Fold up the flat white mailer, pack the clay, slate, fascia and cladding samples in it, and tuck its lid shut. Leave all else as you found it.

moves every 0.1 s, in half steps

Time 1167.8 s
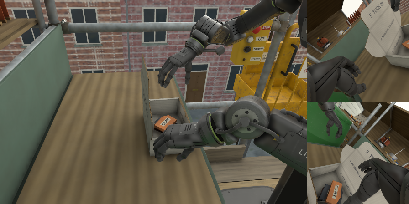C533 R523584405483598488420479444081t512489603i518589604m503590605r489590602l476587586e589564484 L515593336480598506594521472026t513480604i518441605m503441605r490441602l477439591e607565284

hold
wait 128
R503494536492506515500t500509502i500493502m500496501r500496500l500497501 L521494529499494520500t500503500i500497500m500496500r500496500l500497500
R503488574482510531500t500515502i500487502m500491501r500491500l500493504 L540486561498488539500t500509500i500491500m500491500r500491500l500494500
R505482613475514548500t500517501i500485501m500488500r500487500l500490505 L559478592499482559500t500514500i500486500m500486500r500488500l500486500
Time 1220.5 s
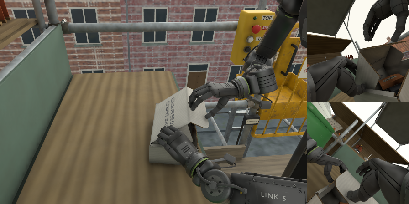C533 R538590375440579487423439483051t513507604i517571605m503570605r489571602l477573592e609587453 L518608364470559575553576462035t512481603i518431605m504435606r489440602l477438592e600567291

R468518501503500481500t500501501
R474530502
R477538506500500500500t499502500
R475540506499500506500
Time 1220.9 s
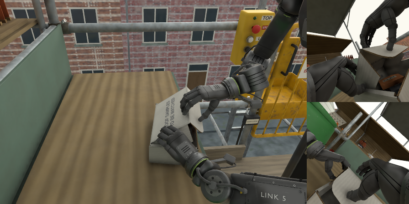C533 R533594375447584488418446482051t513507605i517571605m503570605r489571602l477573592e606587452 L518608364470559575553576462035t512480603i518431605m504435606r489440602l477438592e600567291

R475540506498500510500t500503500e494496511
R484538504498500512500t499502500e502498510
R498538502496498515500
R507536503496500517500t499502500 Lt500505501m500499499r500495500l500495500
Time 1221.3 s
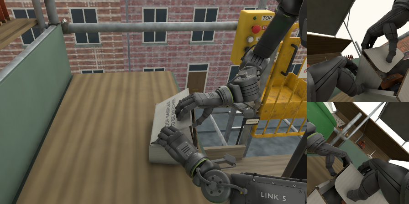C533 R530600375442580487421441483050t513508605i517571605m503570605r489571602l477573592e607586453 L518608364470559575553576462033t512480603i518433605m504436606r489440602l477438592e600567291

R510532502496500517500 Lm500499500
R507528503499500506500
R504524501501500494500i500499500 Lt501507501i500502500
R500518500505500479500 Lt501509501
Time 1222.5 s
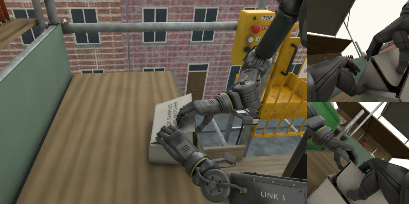C533 R532606375445583488419444482051t513509605i517573605m503571605r489567602l477568592e608587453 L517608364470559575553576462035t513482604i518435605m504435606r489435602l477433592e599567291

Lt501516501
hold
R500500500501500494500m500498500 Lt500516500
R498504498504500475500 L505508503t500517500
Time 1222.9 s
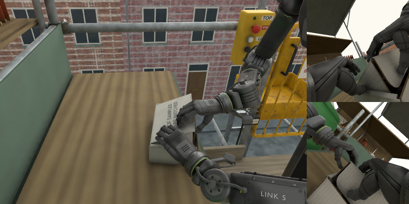C533 R532606375447584489418445482050t513509605i517572605m503571605r489567602l477568592e608587453 L517607364469559575553576462036t513483605i518435605m504435606r489435602l477433592e599567291

R497506496506498463500t499504500i500497501m500499500
R497506496507498467500t499502500 Lt500518499
R500506498t499501500i500499500 L504508501t500519499
Rt499503500
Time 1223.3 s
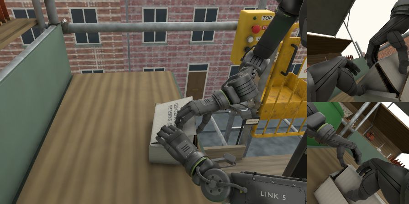C533 R532607375461591491411460480052t513506605i517571605m503571605r489567602l477568592e605586451 L517607364469559575553576462035t512483604i518435605m504435606r489435602l477433592e599567291

Rt499509499i501497500m500498500r500499500 Lt501520499
Ri501498500
Lt501521499
Ri500497500
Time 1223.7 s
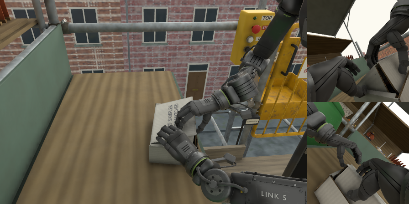C533 R532607375461592491411460480051t514508605i517571605m503571605r489566602l477568592e605586450 L518607364469559575553576462037t513484604i518435605m504435606r489435602l477433592e600567291

Rt498507500
Rt498506500i500498500
Rt498504500m500499500 Lt501518500
Ri501499500 Lt501517500
Rt498503500
Lt501516499
R504502501500500500500t499502500i500499500 L504502497t501515499
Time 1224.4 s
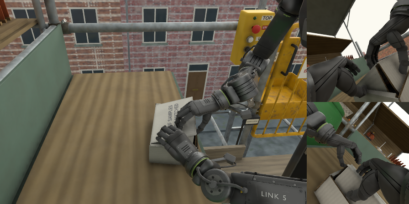C533 R532607375461592491411460480052t513507605i518571605m503571605r489566602l477568592e605586450 L518608364470559575553576462037t513485603i518435605m504435606r489435602l477433592e600567291

R513502504498500502500t500501500i499500500m500499500 L502492484
R521502507t500499500i500501500m500501500r500501500l500501500 L505480469
R526502510499498504500i500501500m500501500r500502500l500502500 L515470455t500510499
R530502512t500497500i500501500m500501500r500502500l500503500 L528458445t499498500
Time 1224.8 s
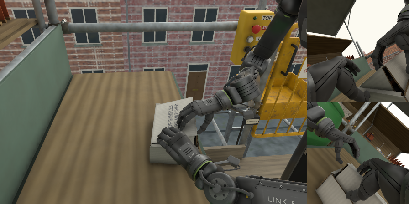C533 R534608376459591490411458480056t513506605i517575605m503574605r489568602l477569592e607587452 L519605358470560574553575462050t514497602i518435605m504435606r489435602l477433592e601565288

R532504511t500497500i500501500m500502500r500502500l500503500 L541452435t499490501
R530506510501500496500t500494500i500504500m500505500r500510500l500507499 L544450433t499489502
R523514507505500481500r500511500l500507499 L543452435t499493501
R517520504507500469500t499497500i500501501m500502500r500511499e480498491 L535462448t499497501
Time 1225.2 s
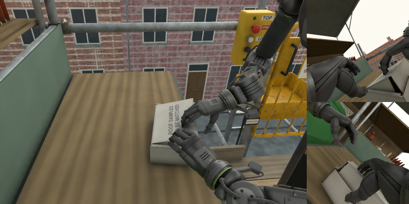C533 R538609377464593492410463479069t513500605i517582604m503581605r489579602l477577591e610587454 L525597347469560574553575462039t513487604i518435605m504435606r489435602l477433592e609558277

R512522500507500465500r500504500 L521476468
R508522501505500469500i500497501r500499500l500502499
R504520501i500496501m501497500l500502499
R504518501502500490500m501496500
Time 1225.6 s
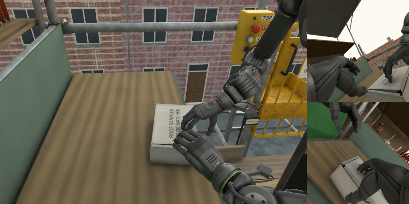C533 R540613377479598495405478478069t512500605i517580605m503582605r489580602l477579590e606587452 L527595344470559574553575462039t513486605i518435605m504435606r489435602l477433592e611555274

R504516501i501496501m501495501r500499500
R504514501m501495500
Rm500495500
Ri500498500m500495500
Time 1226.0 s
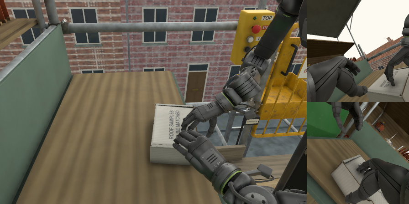C533 R540614377479598495405479478067t512500605i518578606m504581605r489579602l477580590e607587451 L527595344470559574553575462039t513486605i518435605m504435606r489435602l477433592e611555274

hold
Ri500499499m500495500
Rm500494501 L502498502
R502500502
R502488502i499500500
R503474504i500501500m500493501
R511460517m500495500e507500507
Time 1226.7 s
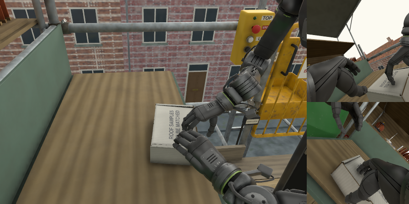C533 R540613377480598495405479478064t512500605i518577605m504575606r489579602l477580590e606587451 L527595344470559574553575462039t513486605i518435605m504435606r489435602l477433592e611555274

R519454533i500501500m500502500e530502514
R535454559m500504499e564506523
R545452580e595506526
R553450595e612500529
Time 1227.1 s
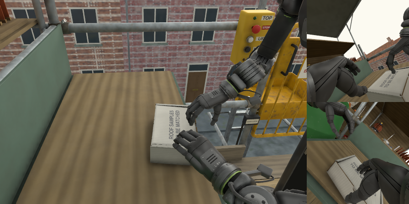C533 R545606384480598495405479478066t512500605i518578605m504578605r489579602l477580590e615587454 L527595344470559575553575462039t513486605i518435605m504435606r489435602l477433592e611555274

R554450601m500501500e602490543
R551454595
R545462582
R531474556
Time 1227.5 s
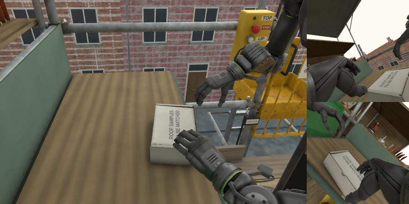C533 R553598400480598495405479478066t512500605i518578605m504578605r489579602l477580590e629585463 L527595344470559574553575462039t513486605i518435605m504435606r489435602l477433592e611555274

R517486530
hold
hold
hold
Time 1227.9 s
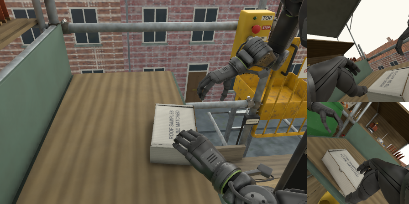C533 R555596403480598495405479478066t512500605i518578605m504578605r489579602l477580590e631584466 L527595344470559574553575462039t513486605i518435605m504435606r489435602l477433592e611555274

hold
hold
hold
hold
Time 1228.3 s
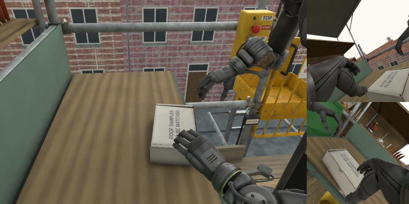C533 R555596403480598495405479478066t512500605i518578605m504578605r489579602l477580590e631584466 L527595344470559574553575462039t513486605i518435605m504435606r489435602l477433592e611555274

hold
hold
hold
hold
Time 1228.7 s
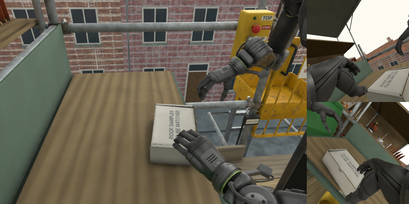C533 R555596403480598495405479478066t512500605i518578605m504578605r489579602l477580590e631584466 L527595344470559574553575462039t513486605i518435605m504435606r489435602l477433592e611555274

done
